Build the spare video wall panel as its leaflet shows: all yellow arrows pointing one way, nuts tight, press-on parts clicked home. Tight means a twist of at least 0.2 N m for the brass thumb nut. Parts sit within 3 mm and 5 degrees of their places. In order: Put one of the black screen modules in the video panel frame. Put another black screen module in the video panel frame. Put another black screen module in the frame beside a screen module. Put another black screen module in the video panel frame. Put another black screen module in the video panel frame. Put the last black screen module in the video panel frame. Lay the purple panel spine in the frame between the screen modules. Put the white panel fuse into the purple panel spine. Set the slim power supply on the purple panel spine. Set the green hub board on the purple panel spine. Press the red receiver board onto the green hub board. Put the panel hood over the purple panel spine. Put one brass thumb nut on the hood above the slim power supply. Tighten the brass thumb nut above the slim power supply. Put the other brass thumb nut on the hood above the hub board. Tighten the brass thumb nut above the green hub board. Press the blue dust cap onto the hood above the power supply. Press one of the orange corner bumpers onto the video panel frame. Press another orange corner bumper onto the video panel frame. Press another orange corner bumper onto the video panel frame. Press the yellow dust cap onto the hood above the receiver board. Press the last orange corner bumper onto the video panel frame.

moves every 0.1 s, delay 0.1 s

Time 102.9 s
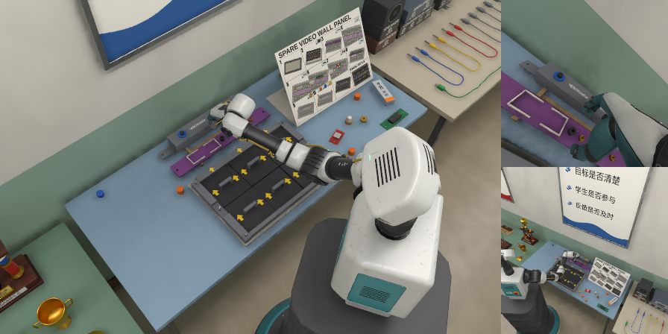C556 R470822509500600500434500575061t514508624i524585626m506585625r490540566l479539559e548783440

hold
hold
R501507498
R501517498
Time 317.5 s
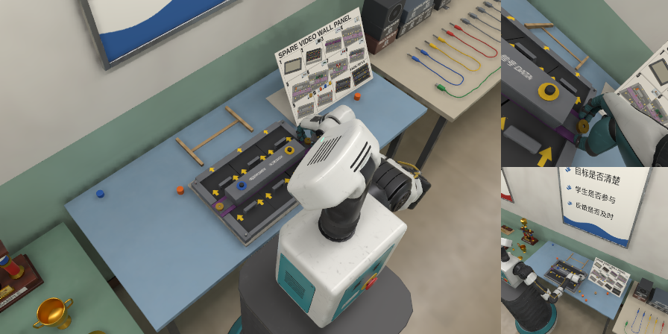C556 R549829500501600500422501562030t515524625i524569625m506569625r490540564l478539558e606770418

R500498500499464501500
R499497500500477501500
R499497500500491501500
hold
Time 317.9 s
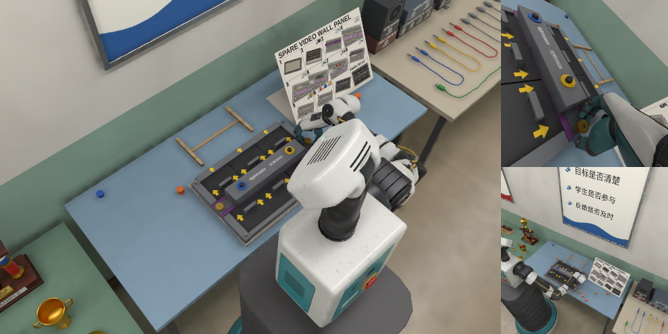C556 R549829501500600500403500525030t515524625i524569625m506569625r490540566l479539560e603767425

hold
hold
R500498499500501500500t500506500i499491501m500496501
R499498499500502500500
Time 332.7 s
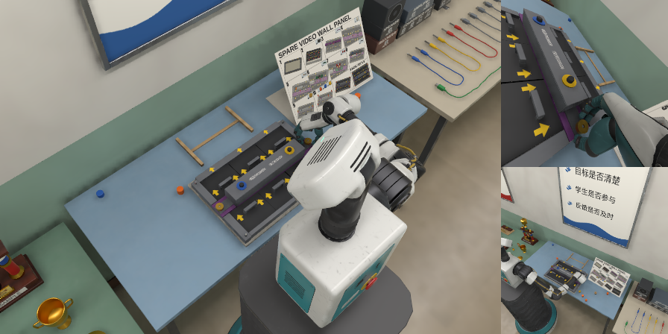C556 R549829501499600499403500524030t515524624i524569625m506569625r490540566l479539560e602767425

R499498499501502500500t500509500
R500498499501504499500t500504500i500495500m500496500
R499498499501508500500t500498500i500495500m500496500
R499499499500521500500i500499500m500496501
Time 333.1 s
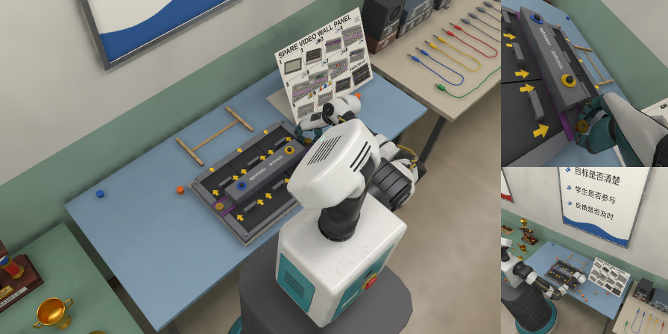C556 R549829501500600500404500529022t515528625i524564626m506565625r490540566l479539560e604768423

R500499499500533500500t500502499i500499499m500501500
R499499499500539500500t501513497i499494498m500497498r500500499l500500499
R499499498500540500500t502522494i498489497m499492496r500500497l501500497
R499498499500541500500t503526491i498486496m499487495
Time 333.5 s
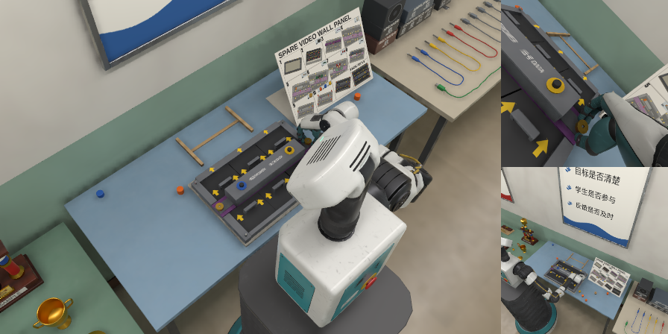C556 R549829501500600500427500569019t515529624i524562625m506564625r490540565l479539559e606773415

R499498499501544500500r500500497l501501497
R499499500501549499500t504525491i497486495m500486494r500500497l501501497
R499499500500554499500
R500499500500556499500r500500497l500500498
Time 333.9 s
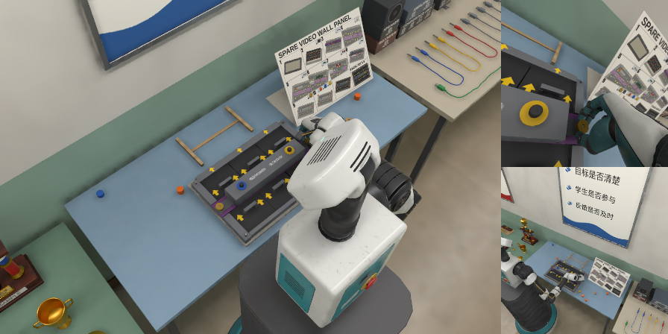C556 R549829501499600500485500599017t514530624i524562625m506564625r490540561l479540555e592783407

R500499500500558499500m499487495l500500498
R500499499500558499500m499488495r500501497l500500498
R500499499499558500500
R500499499499558500500
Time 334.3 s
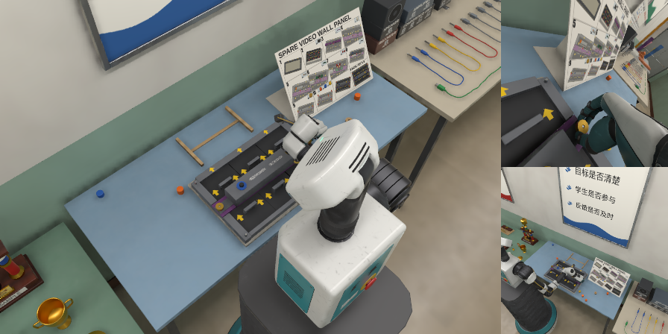C556 R549829501499600501563500578017t515530624i524562625m506563625r490540558l479540553e568786411

R500499499499558499500t503525491i498487495r499501499l500501499
R499499499499558499500
R499498498500551499500
R500498498500530500500r500502499l500501499
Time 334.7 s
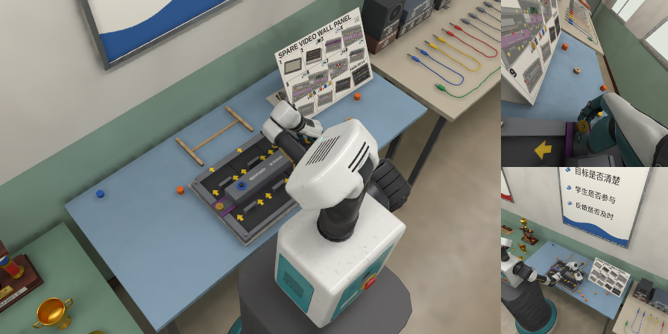C556 R549829501500600500600500505017t514530624i524561625m506563625r490541557l479541552e551775425

R500498498500510500500
hold
hold
R500498498500494500500t503516495i498492497m500493497
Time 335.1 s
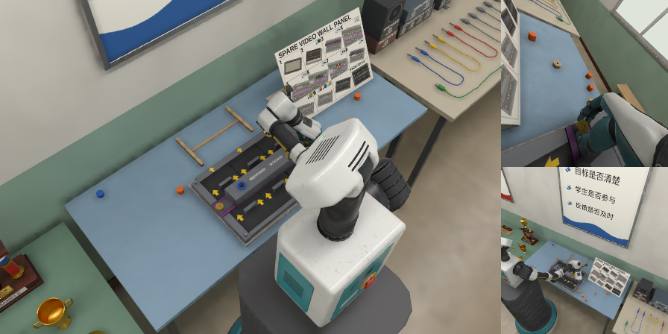C556 R549829501500600501599500488017t514530624i524561625m506563625r490543556l478542551e549774427

R500498498500486500500t500504499i500498499m500498499
R500499499500468500500t499498500i500501500m500501500
R500499499500450500500t499497500i500503500m500503500
R500498499500441500500t499495500i500506500m500505500r500499501l500500501
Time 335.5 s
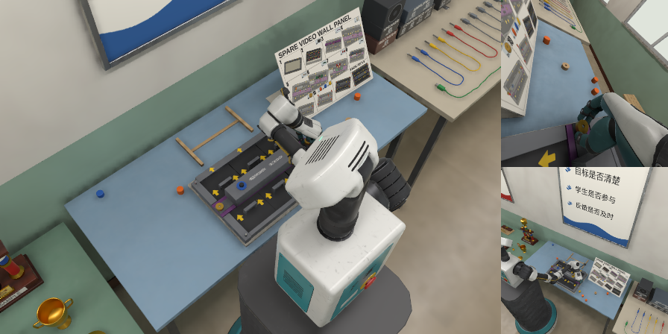C556 R548830501500600500598500521021t515528624i525563625m506565625r490543556l478542551e557781418

R500498498500439500500t500495500i499506500m500505500r500497503l500499504
R500498499501439500500t500497500m500503500r500498506l501497504
R500498499501442500500t501499500r500500505l500499504
R499498499501463500500r500500503l500500503
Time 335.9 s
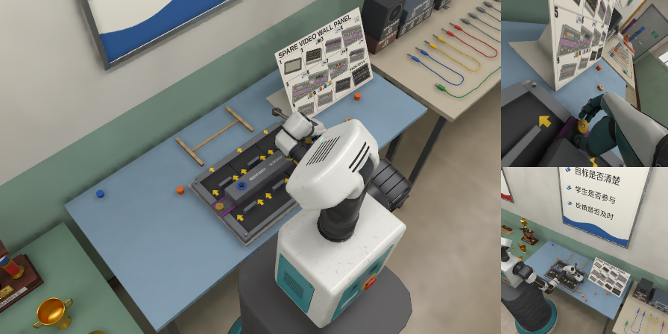C556 R549830501500600500547500588031t515524624i524569625m506570625r490540561l478539555e579787407

R499498499501486501500t500501500r500500502l500500503
R498498500r500500502
Rr500500502l501500502
R499498500500500500500r500500502
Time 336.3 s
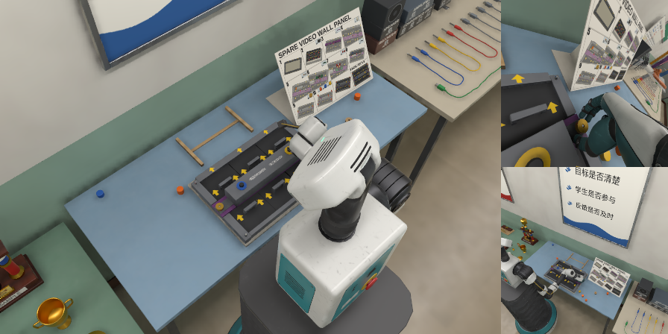C556 R549829501500600500526500597030t515524624i524570625m506570625r490541564l478539558e582786406

Rr500500502l501500501
hold
Rt500504500i500495500m501495500
R500499499500501500500
R500499499500503500500t500504500i500495500m500495500
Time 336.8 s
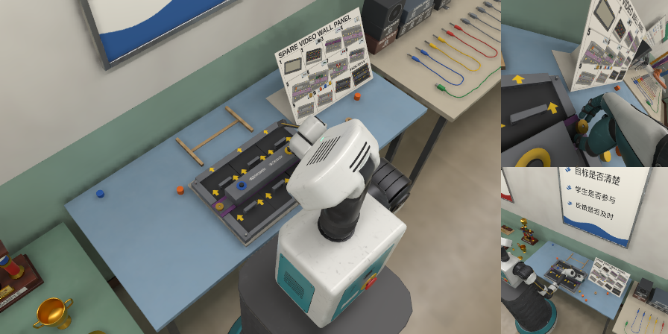C556 R549829501500600500526500597026t515526624i524567625m506567625r490541566l479539559e582786406

R499498499500506500500t500504500i500495500m500495500
R499498500500516500500t500499500i500499500m500499500
R500499500500531500500t501509497i499496498m500496498r500500499l500500499
R499499499500542500500t503520494i498492497m499492496r500500497l500500497
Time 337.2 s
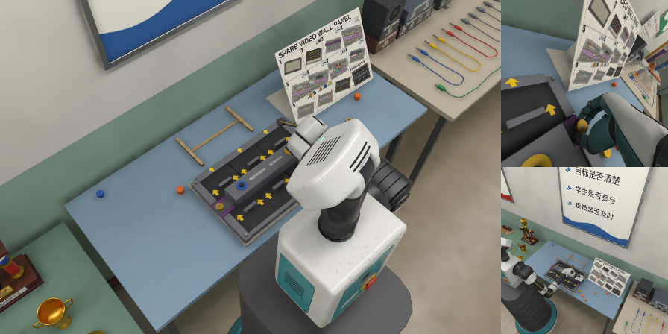C556 R549829501499600500543500590022t514527624i524564626m507564625r490541566l479539559e575787408

R498498499500546499500t504527490i498489496m499489495
R499498500500547499500r500500497l501500497
R499498500500546499500t504525491i499487496r500500497
R500498500500547500500l501501498
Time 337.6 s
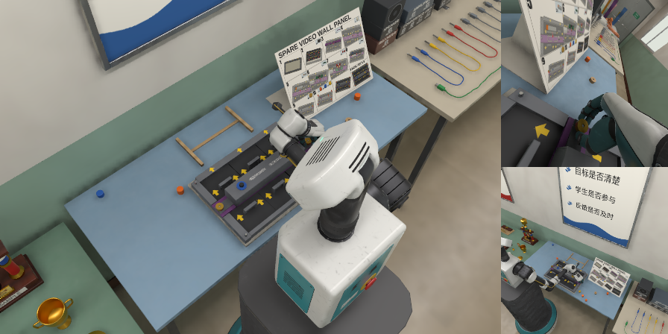C556 R549830501500600500589500546018t514530623i523563625m506562624r490540562l479539556e558782417

R500498501500547500500i498487496m500489496r500500497l500500498
R500498500500537500500l500500498
R500497500500519499500t506525491r500501497l500500498
hold
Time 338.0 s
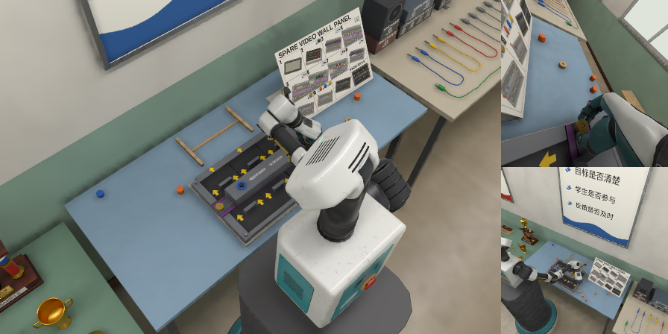C556 R548830501500600500600500490018t513530624i524563625m506563625r490540559l479540553e549774427

hold
R501498500500494501500t505519494i499490497m500492496l500501499
R500498500500486501500t501507498i500497499m500497499l500501500
R500498500500470500500t499499500i500501500m500501500l500500501
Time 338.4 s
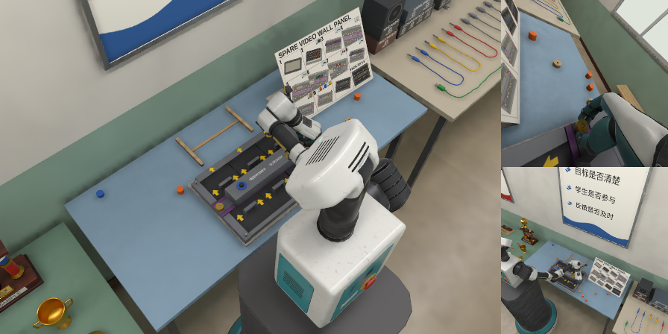C556 R549830501500600499600500494018t515530624i524563625m506562625r490541557l479541552e551775426

R500498501501456500500t498497500i500503500m500504500r500500501l500499501
R500498500501448500500t499496500i500504500m500505500
R501498499500447500500m500503500
R500498498500447500500m500502500
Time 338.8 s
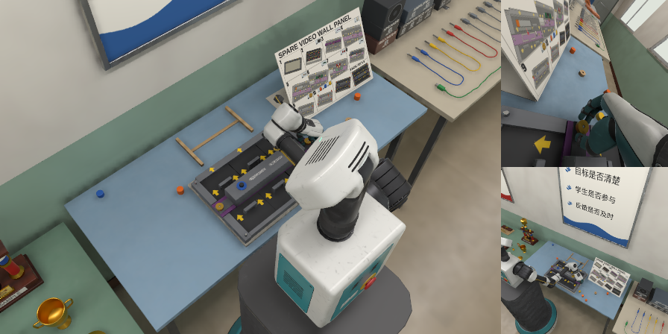C556 R549830501500600500584500554026t513526624i524567625m506567625r490541558l478540553e564785413

R500498498501451500500t501499500m500501500r500499504l500500503
R499498498501469501500m500501500
R499498499500488501500i500501500m500501500r500499504l500500503
Rr499500503l500500503
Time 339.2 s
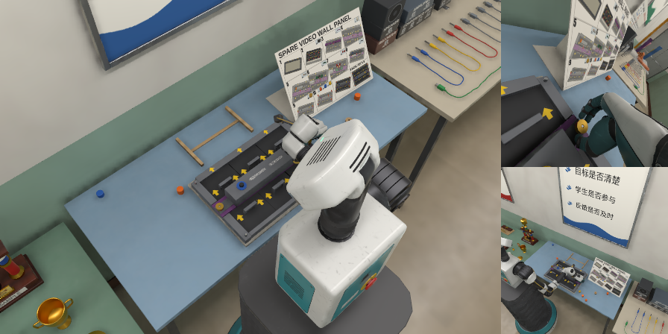C556 R549829501500600500542500591028t514525624i524568625m506569625r491540562l478540556e577787407

Rt501500500r500500502l500500502
Rr500500502
R500499499r500500502l501500501
hold
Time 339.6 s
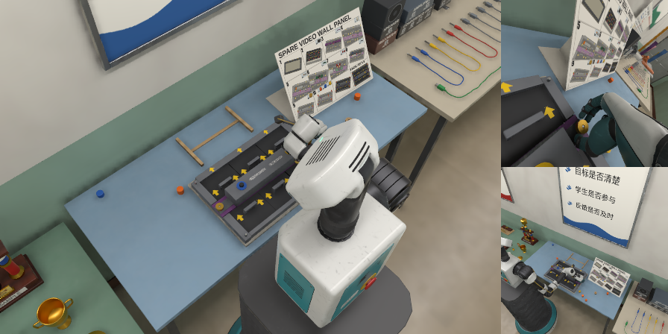C556 R548829501500600500541500591029t515525624i524569625m506569625r490540565l478540558e577787407

R501500499
Rl500499501
R500499500
Rt500499501
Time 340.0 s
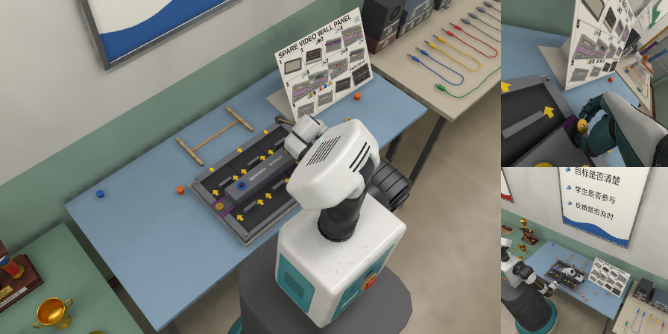C556 R549830501500600500542500591030t515524624i524569625m506569625r490540566l478539559e578787407

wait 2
R499499499t500505500i500496500m500496500
R498499499
Rt500506500i500495500m500496500
R499499499501501500500t500505500i500495500m500496500
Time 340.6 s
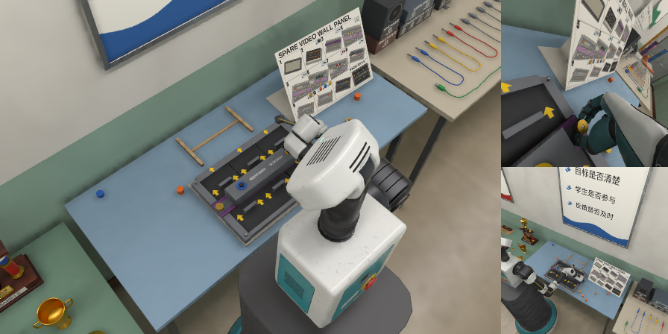C556 R549829501500600500542500591023t514528625i524565625m506565625r490540566l478539559e577787407

Rt501500500i500495500m500496500
R500499499500501500500t501503499i500499500m500499500
R499499499500504500500t502514496i499495498m500495498r500500499l500501499
R499499499500510500500t503525491i498490496m499491495r500500497l501500497
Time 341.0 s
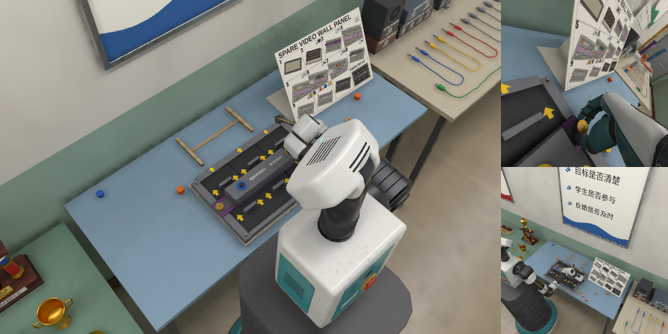C556 R549829501500600500544500590020t515528624i524563626m506563625r490540566l478539559e577787407

R499499499500526500500t504531488i497486495m499487494l501501497
R500499500500543499500t504529489r500500497
R500499500500553499500i497485495r500500497l501501498
R500498500500555499500m500489495l500500498
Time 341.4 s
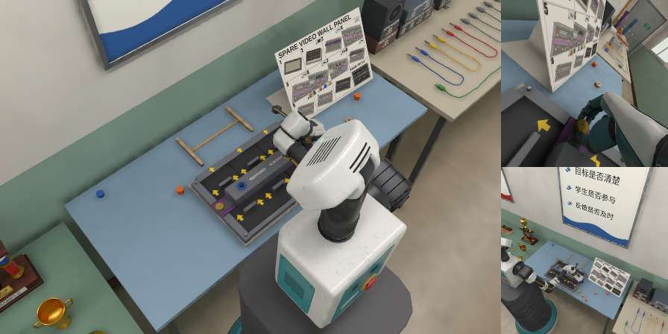C556 R548830501499600500584500554017t513531624i524563625m505562624r490540562l479540556e562784414

R500499499500554500500t506528489r500500497l500500498
R500498499500551500500t507526491i498488496m500490496l500500498
R500498498500533500500t509528489i498487495m500488495r500501497l500501498
Rt509526491i498488496l500501498
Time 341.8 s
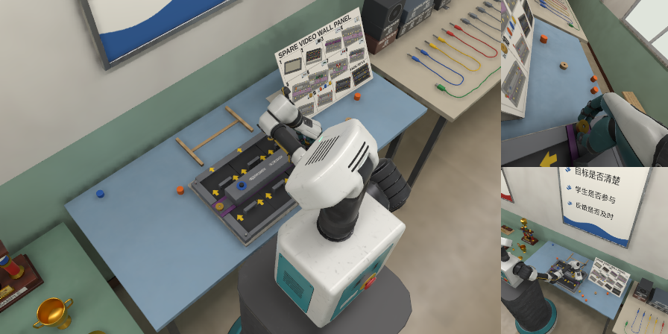C556 R548830501500600500600500490017t511531624i524562625m506563625r490540559l479540553e549774427

R500498498500502500500t508520494i499491497m500491497r500501498l500501498
Rt509523492i498489496m499490496r500501498
Rt509526490i498488496m499488495l500501499
R500498499500497500500t504514496i499494498m500494497r500501500
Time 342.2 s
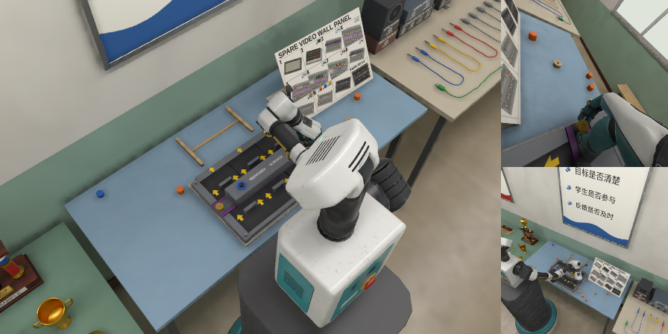C556 R548830501500600500599500489017t512531624i524563625m506563625r490541556l478542551e549773427

R500498499500492500500t499500500i500499500m501500500r500499501l500500501
R500498499500479500500t499498500i500502500m500502500r500499501
R500499499500463500500t499496500i500504500m500504500
R500499498500452500500t501494500i499505500m500506500r500500502l501499502
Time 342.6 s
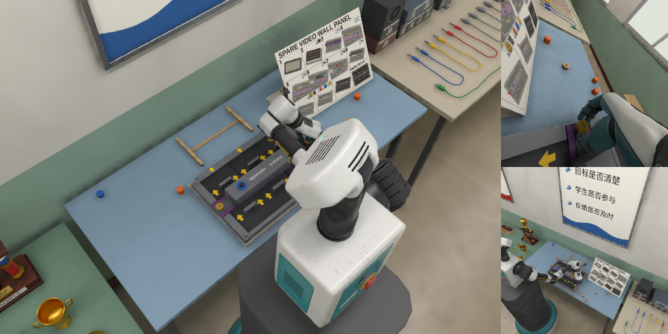C556 R548830501500600500598500519023t512528624i525565625m506566625r491541557l478542552e554779421

R500499498500447500500t502494500m500506500r500498503l501498503
R500499499501447500500t503495500m500502500r500499505l500499502
R500498499501446500500t503498500l501498503
R500498499501458500500l501498503
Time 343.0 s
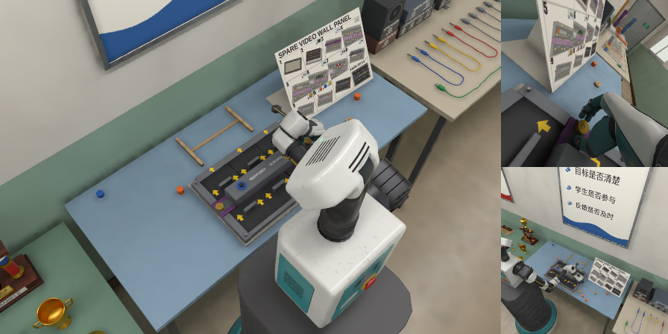C556 R548830501500600500558500582032t515522624i524569625m506570625r491539562l479540555e572787409

R500498499501479500500m500499500r500500502
Rt500502500r500500502l500500502
Rt499502500
Rr499500502
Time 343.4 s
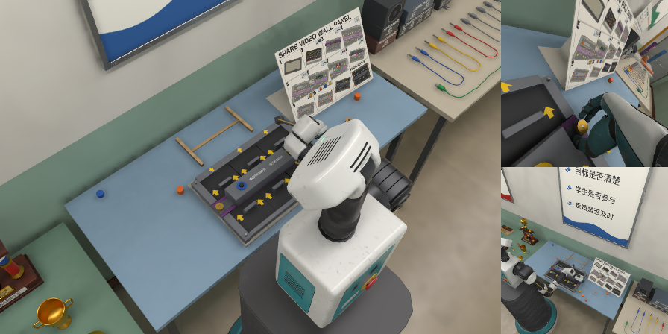C556 R549829501500600500541500591031t516524624i524569625m506569625r491539564l479538558e577787407

Rr499501501l500500501
Rr500501501
Rt500504500i500495500m500496500l500501501
hold
Rt500504500i500495500m500496500
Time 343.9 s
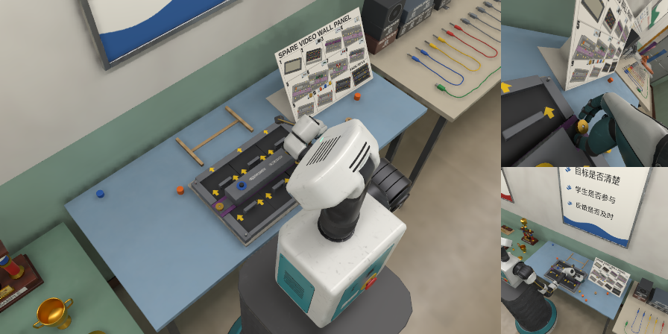C556 R549830501500600500542500591024t515527624i524565626m506566625r490540566l479539559e577787407

R500498499500501500500t500504500i500495500m500496500
Rt500499500i500494500m500496500
Rt500504499i500497499m500498499
R499499499500502500500t501516495i499493497m500494497r500500498l500500498
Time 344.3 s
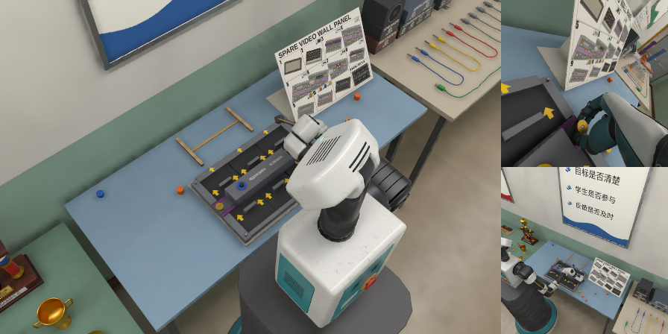C556 R549829501500600500542500591021t515527624i524562626m506564625r490540566l479539559e577787407

R499499498500505500500t503527491i498489495m499490495r500500497
R499498499500517500500t503529489i497487495m499488495l501500497
R500498499500536500500i497486495m499487494r500500497
R500498500500550500500r500500497l501501498
